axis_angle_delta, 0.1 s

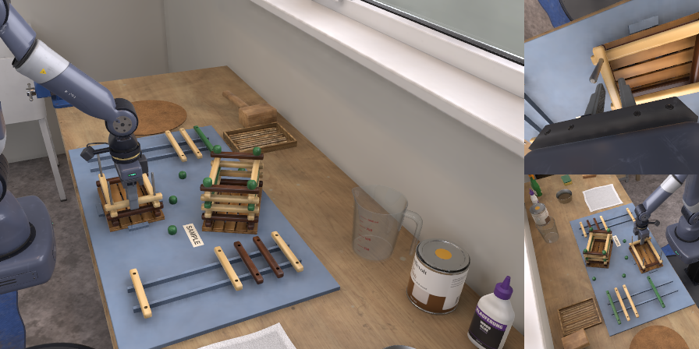R 375 -21 79, 0 0 -100, 0 100 0, 27. Base. Camera 237 -1071 794, 36 77 -53, 91 -41 2

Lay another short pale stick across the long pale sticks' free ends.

position: 0.0 -0.1 1.0; rotation: -0.11 -0.39 0.91 1.1; gripper: 3.4
base: 0.0 0.0 0.0
